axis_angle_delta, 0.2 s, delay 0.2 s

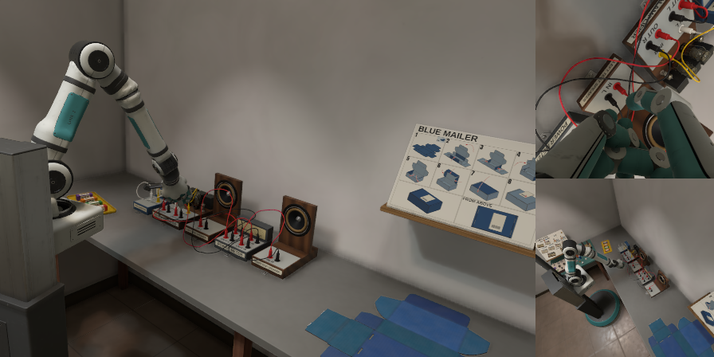R 542 -149 186, 60 11 -79, 73 -47 49, 27, tips 0 24 110, 16 -5 147, -16 -19 81, -10 13 147, -16 -5 146. Base. Camera -779 -924 787, 91 29 -30, 33 -94 9

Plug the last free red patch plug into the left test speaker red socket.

position: -5.0 1.7 1.6; rotation: 0.53 0.70 0.48 0.3; gripper: 2.7; thumb: 0.0 0.5 -1.0; index: 0.0 0.0 -0.1; middle: 0.3 0.2 1.2; ring: 0.0 0.0 0.0; little: 0.1 0.0 0.1
base: 0.0 0.0 0.0
